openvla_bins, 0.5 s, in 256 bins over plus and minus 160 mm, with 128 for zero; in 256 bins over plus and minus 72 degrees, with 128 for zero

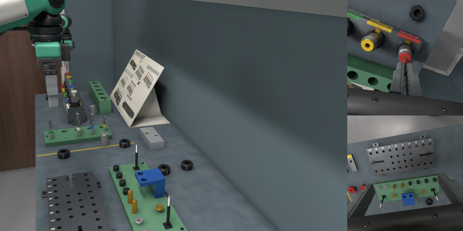R -279 -50 704, -5 92 38, -40 -36 84, 110. L -555 -271 1591, -5 92 38, -55 -34 76, 5. Base. Camera 568, 6 -92 -38

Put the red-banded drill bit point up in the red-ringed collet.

128 128 128 128 128 128 255 128 135 131 128 128 128 0 128 128 128
